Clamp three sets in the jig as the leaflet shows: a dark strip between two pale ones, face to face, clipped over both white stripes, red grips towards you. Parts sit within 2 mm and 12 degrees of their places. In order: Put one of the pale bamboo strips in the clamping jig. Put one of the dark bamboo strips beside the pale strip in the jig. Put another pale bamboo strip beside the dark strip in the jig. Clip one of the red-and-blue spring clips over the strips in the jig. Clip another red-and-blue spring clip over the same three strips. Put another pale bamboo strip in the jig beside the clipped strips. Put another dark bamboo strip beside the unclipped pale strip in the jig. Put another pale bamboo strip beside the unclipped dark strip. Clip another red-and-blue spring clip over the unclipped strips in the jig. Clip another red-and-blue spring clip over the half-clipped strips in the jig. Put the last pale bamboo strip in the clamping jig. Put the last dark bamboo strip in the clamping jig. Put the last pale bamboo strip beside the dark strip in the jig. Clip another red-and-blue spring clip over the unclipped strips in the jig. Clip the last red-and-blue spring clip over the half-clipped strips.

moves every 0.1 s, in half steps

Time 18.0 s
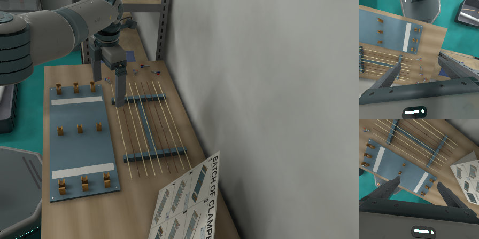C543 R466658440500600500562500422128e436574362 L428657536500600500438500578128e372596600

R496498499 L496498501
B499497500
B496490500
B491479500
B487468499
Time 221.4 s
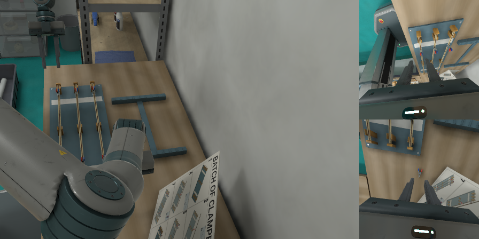C543 R489708381502600493596500529035e482601309 L397694512518576438596500529040e318597580

R495516512446500483500e571532649
R495516514435500480500e574536685
R496516516430500477500
R496520516427500476500
R494526516429500475500
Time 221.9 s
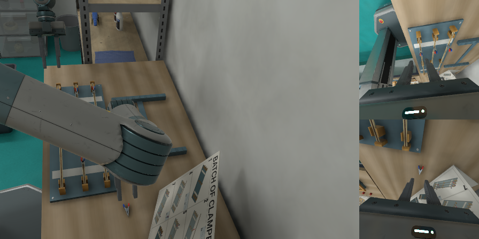C543 R489713384515584448596501529035e496609344 L397694512518576438596500529040e319597580

R493540512445500481500
R494552508466500488500
R496546501484500494500
R499530498
R499514498
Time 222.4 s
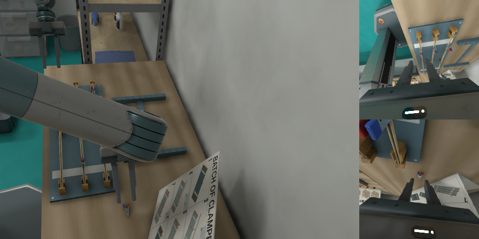C543 R488721386520570432596500528035e495622367 L397694512518576438596500529040e318597580

hold
hold
hold
hold
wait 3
R499508496
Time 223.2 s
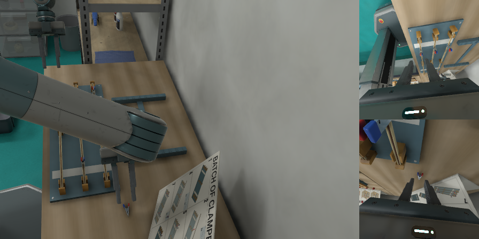C543 R488722386520571432596500529035e495623367 L397694512518576438596500529040e318597580

R499516496
R499524496
R501526496
R501524498
R501520498
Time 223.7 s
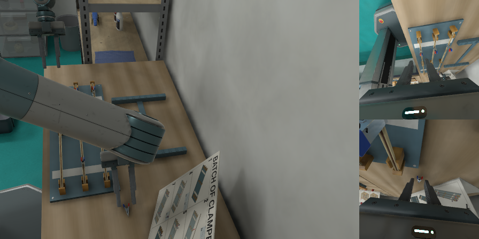C543 R488726385520571432596500528035e494625367 L397694512518576438596500529040e318597580

R499514498
R499508498
hold
hold
R498500499500500500473
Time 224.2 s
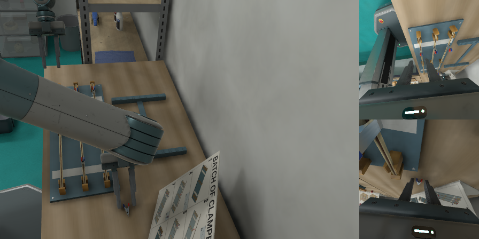C543 R488728386520571432596500529035e493627368 L397694512519576438596500529040e318597580

hold
hold
R499500496
hold
R499500496502500499497
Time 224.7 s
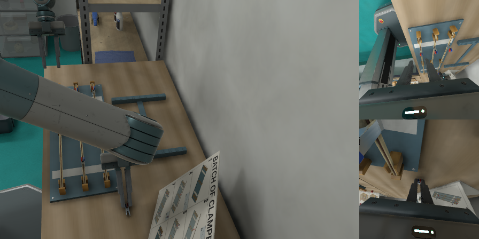C543 R488728386520570432596500529010e493627368 L397694512519576438596500529040e318597580

hold
hold
hold
R499476496
R498450499499496502500e514466496
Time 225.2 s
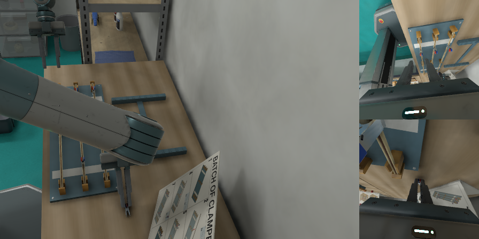C543 R488726385521571432596500529009e493626368 L397694512518576438596500529040e318597580

R488422503495486514500e519448501
R473414509491472527500
R460430515488460540500
R453454519484450548500
R448474522483444552500
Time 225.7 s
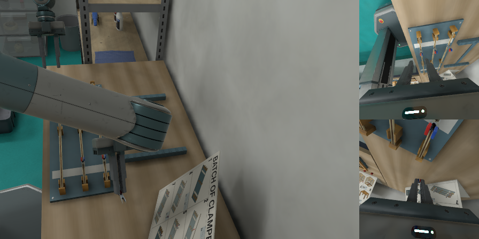C543 R482713388521571433583524551009e497617369 L397694512519576438596500529040e318597580

R446484521481442555500
R446486521482442557500
R446486521482442557500
R448486522482442557500
R446486521482442557500
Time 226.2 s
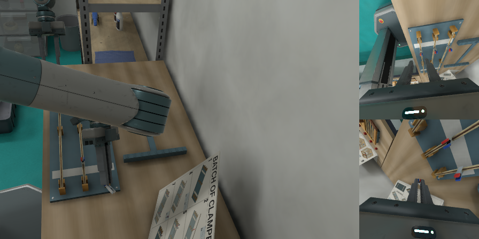C543 R471710394521571432538558572009e496616379 L397694512518576438596500529040e318597580

R446486521482442557500
R446486521484444556500
R446484521484444556500
R446486521483442554500e490494556
R446486521481442555500e488496557
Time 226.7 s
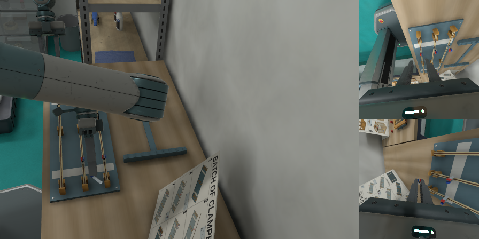C543 R459707399521571433480571568009e495616389 L397694512518576438596500529040e318597580

R446486521482442557500
R446484523482442557500
R448486522484442556500
R446486521484442556500
R446486521484444556500
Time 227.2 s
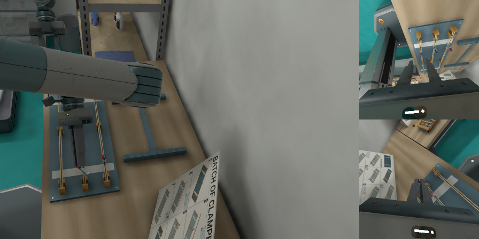C543 R448704404521571433429558539009e492616400 L397694512518576438596500529040e319596580

R446486521482444557500
R446486521482442557500
R446486521482442557500
R446486521484442556500
R447488520483444554500
